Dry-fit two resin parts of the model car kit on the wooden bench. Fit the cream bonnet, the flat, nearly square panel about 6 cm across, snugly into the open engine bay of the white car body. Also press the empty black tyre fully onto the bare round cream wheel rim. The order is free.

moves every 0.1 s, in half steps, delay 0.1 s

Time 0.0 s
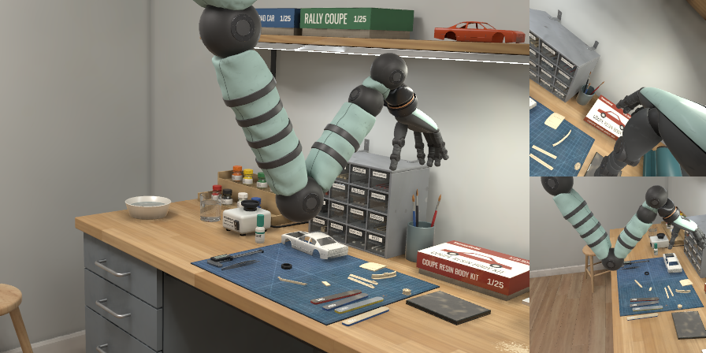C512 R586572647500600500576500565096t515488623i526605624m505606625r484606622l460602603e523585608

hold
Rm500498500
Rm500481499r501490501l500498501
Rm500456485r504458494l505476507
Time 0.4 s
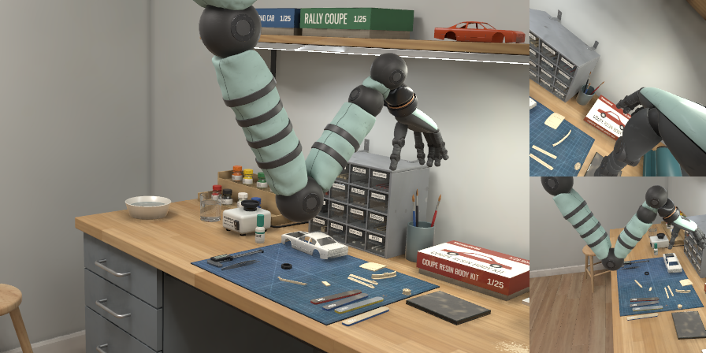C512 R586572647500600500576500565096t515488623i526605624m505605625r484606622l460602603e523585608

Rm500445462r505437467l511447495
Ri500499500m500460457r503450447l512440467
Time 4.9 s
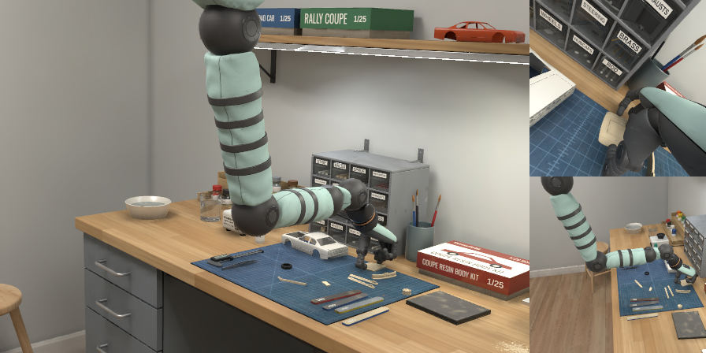C512 R576647683499600499578501563031t516514609i524578611m505543574r489540567l473538560e500592605

Rt500504501i500495500m500500498r500500498l500500498
Rm500500497r500500497
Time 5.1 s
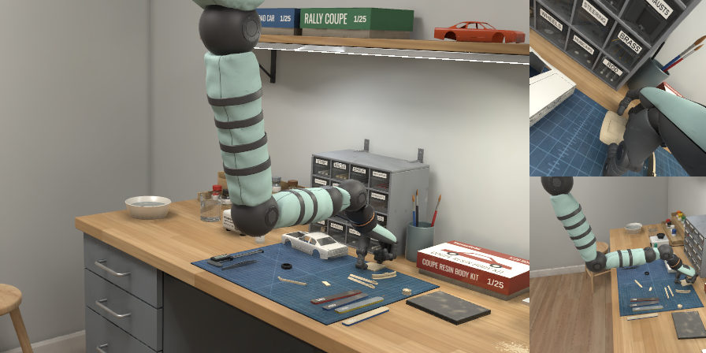C512 R576647684500600500578501563031t515515608i524579610m505543574r489540566l473538560e500592605

Rt500505500i499494499m500500497r500500497l500500497
Rm500500497r500500497
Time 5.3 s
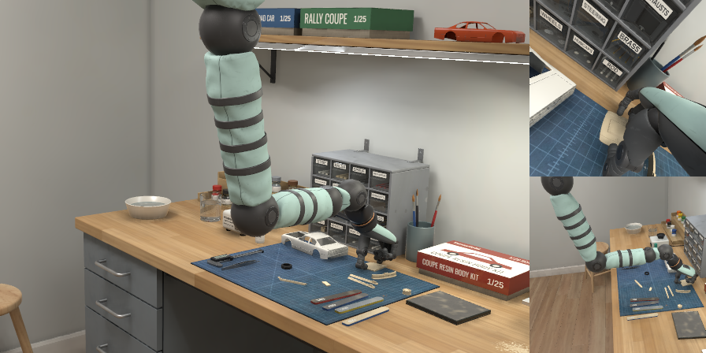C512 R576647684500600500578500563031t515515608i524578611m505544573r489540565l473538558e500592604

Rm500500497r500500497l500500498
R500508497
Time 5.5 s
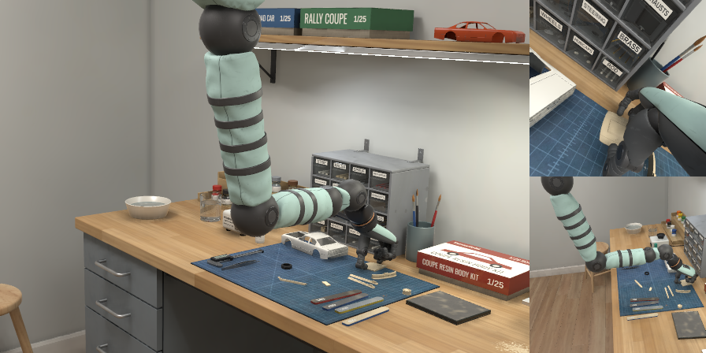C512 R576647684500600500578500563031t515515608i524578610m505544571r489540563l473538557e500592604

Ri500496499m500500498r500501498l500501498
R500502497m500500498
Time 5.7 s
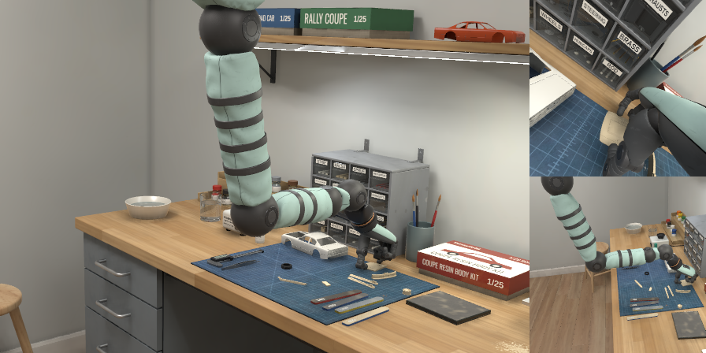C512 R576647684500600500578500563031t515515608i524577610m505544569r489540561l473538556e500592604

R500494497t501505499r500501499l500501498
R500486497m500501498r500501498
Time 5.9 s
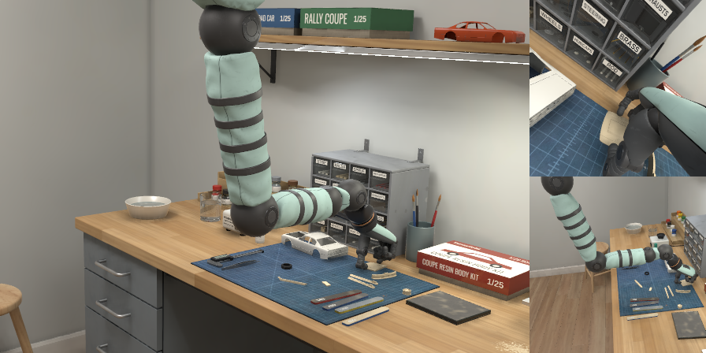C512 R576646684500600500578500563030t515515609i524578610m505544567r488541560l473539555e500592604

R497476503m500501498l500501498
R483456514500502500500t500505500i500496499
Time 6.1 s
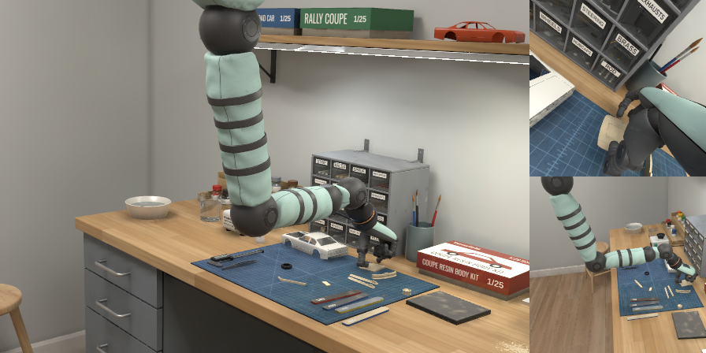C512 R576645683500600500578500563025t516519608i523574609m505544566r488542559l473539554e500592604

R468438527500504500500
R462452533500504500500t500502501i500498501m500499509r500498508l501498507
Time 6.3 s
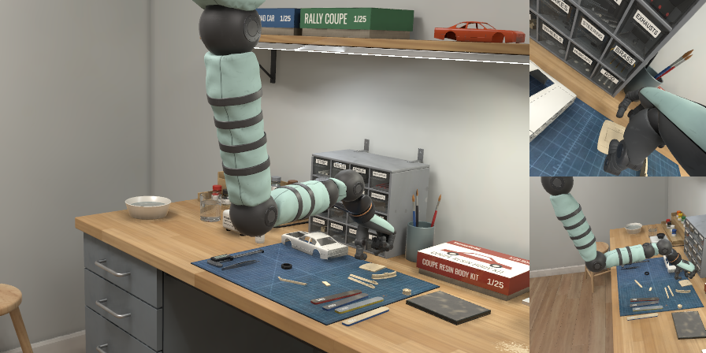C512 R573639685500600500579500562022t516521608i523572609m505545565r488542558l472540552e499592605

R477482520t500502500i500496501
Rt500502500i500496501
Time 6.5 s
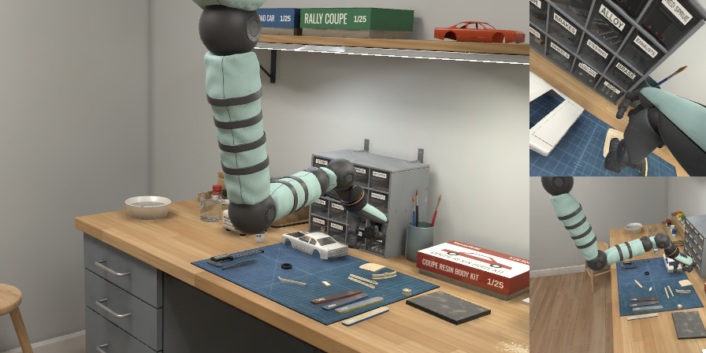C512 R569635689500600500579500561020t516522608i523571609m505543570r489540562l473538556e498592607

Rt500503500i500495500
R500500500i500495500
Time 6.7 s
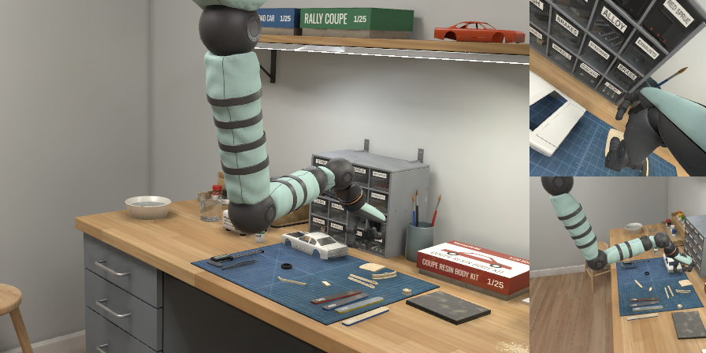C512 R569635689500600500579500561016t516524608i523568610m505544574r489540566l473537559e498592608

Rt500502500i500495500
Rt500502500i500495500
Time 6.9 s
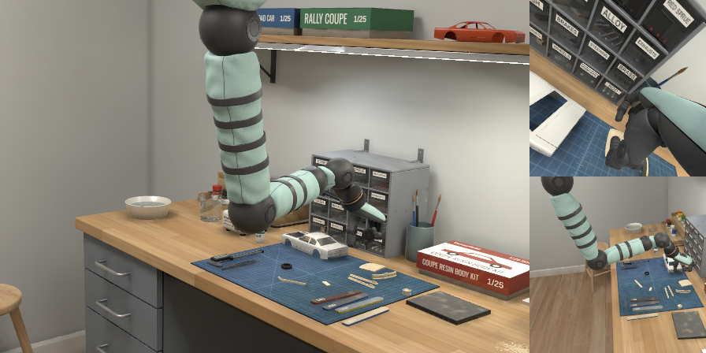C512 R569635689500600500579500561013t516526608i522565610m505544574r489540566l473537560e498592608

Rt500503500i500495500
Rt500503500i500495500
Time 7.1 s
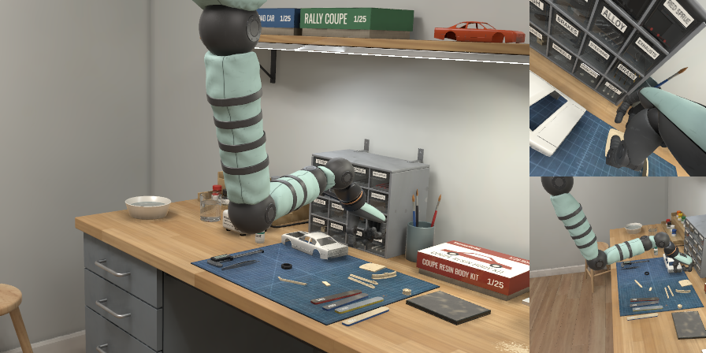C512 R569635689500600500579500561011t516527608i522562610m505544574r489540566l473537560e498592608

Rt500504500i500495500
Rt500504500i500495500
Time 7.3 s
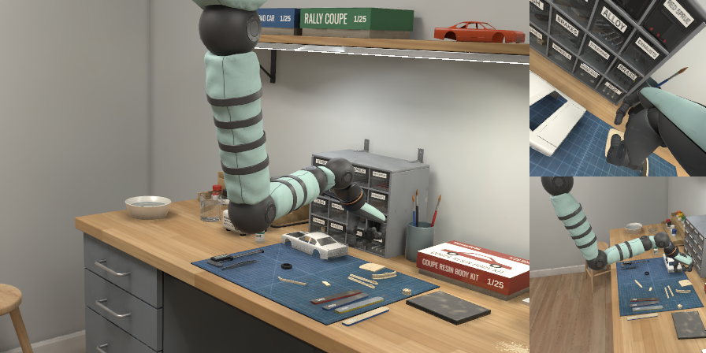C512 R569635689500600500579500561007t516529608i522558610m505544574r489540566l473537560e498592608

Rt500504500i500495500
Rt500504500i500495500
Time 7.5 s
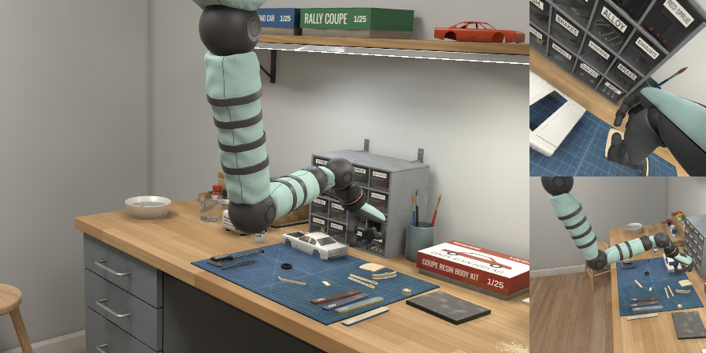C512 R569635689500600500579500561003t516531609i522555610m505544574r489540566l473537560e498592608

Rt500504500i500495500
Ri500499500
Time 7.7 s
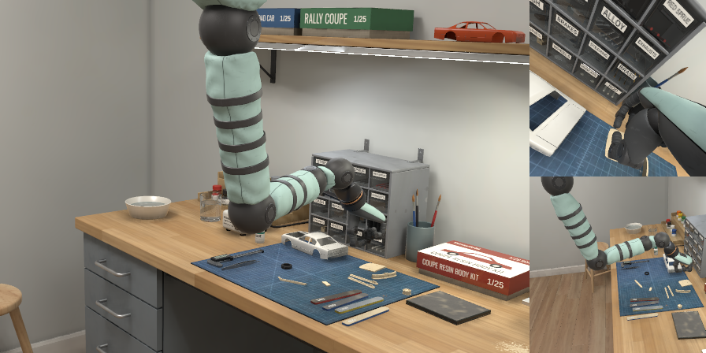C512 R569635689500600500579500561000t516534609i521552610m505544574r489540566l473537560e498592608

R505502493500498500500t500498500i501509500
R514508483500496500500t499494500i501513500
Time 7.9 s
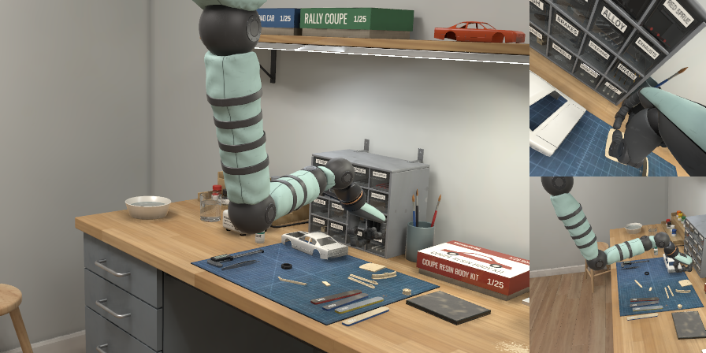C512 R569635689500600500579500561000t516535609i521551610m505544574r489540566l473537560e498592608

R520512475500494500500t499491500i501514500
R522512473500492500500t500489500i501512500
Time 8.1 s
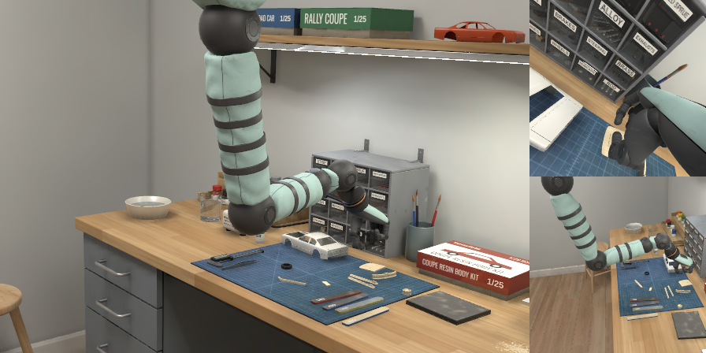C512 R571636686500600500578500562006t515531609i522561610m505544574r489540566l473537560e498592606

R519516476500494500500t500489501i501511500
R514522483500496500500t500489500i501511500
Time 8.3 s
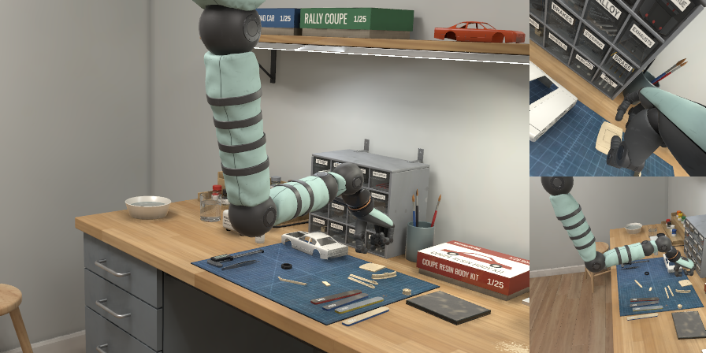C512 R574637683500600500576500565016t515524609i523569610m505544574r489540566l473537560e499592604

R508526491t500489505i501511505
R503530497t500492506i501508506
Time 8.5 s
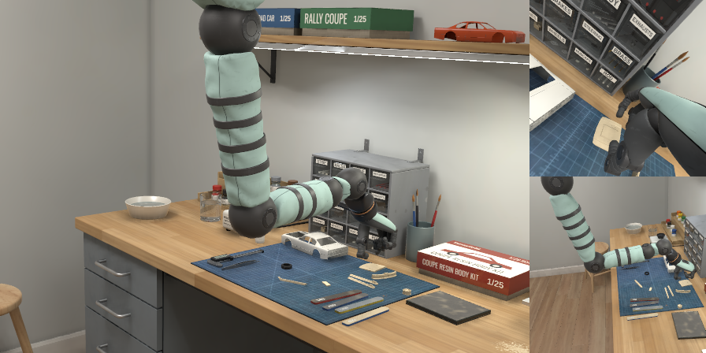C512 R575640682500600499575500566027t515518609i524576610m505544574r489540566l473537560e499593603

R500526500t500495504
R500520500
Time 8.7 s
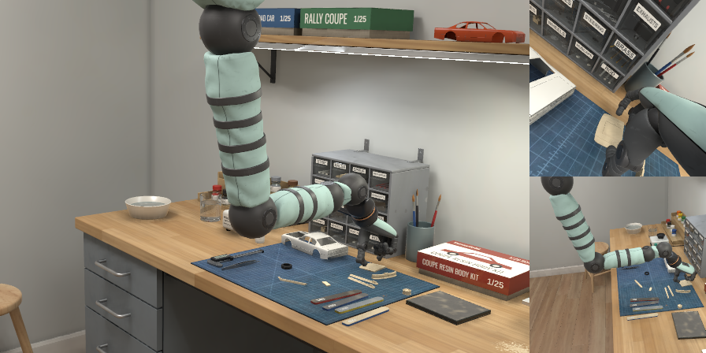C512 R575643682500600499575500566035t515512614i524581615m505544574r489540566l473537560e499593603

R499512498
R493504495
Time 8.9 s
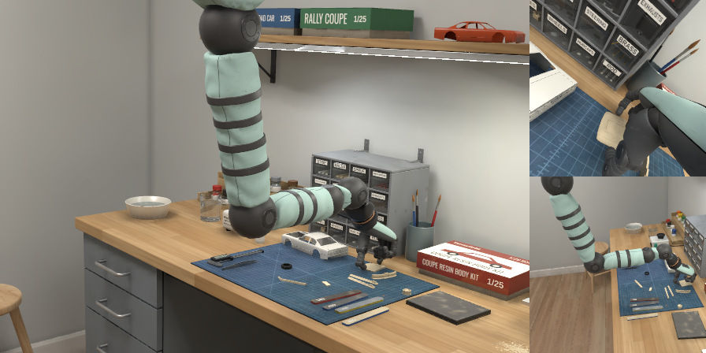C512 R575645682500600500575500566036t515511614i524582616m505544574r489540566l473537560e499593603

R491502492
R488502489t500499501
